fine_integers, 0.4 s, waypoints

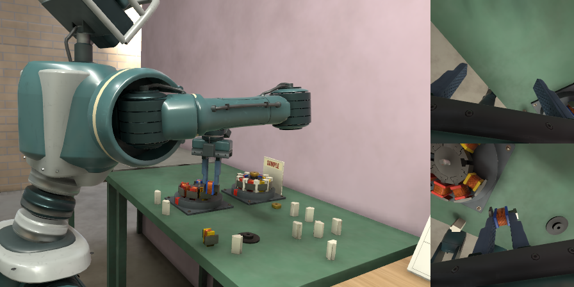R 392 -35 935, 1 0 -100, 54 -84 0, 23. L 417 369 952, 0 0 -100, 56 -83 0, 110. Base. Camera -286 -784 1206, 67 73 -16, 74 -67 5
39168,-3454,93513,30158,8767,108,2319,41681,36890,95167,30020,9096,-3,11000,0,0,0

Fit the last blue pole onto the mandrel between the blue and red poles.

42388,7138,96337,31199,3363,165,19,41699,36949,95122,30012,9093,-11,11000,-22,-18,0
